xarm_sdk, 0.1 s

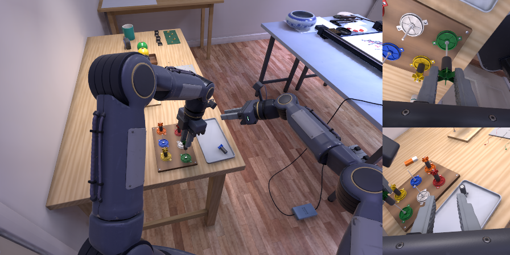R 640 177 163, -3 87 -49, 98 -7 -19, 29. L 485 273 118, -23 12 -97, -50 -87 1, 21. Camera 46 36 723, 62 30 -73, 44 -90 0
right.set_servo_cartesian([640.2, 176.8, 163.3, -158.3, -58.3, 67.0])
right.set_gripper_position(223)
left.set_servo_cartesian([485.4, 273.2, 118.4, 179.6, 15.2, -30.0])
left.set_gripper_position(164)

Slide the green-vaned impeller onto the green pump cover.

right.set_servo_cartesian([640.1, 176.9, 163.4, -158.3, -58.3, 67.0])
left.set_servo_cartesian([485.5, 273.2, 112.4, 179.9, 14.9, -30.4])
left.set_gripper_position(0)
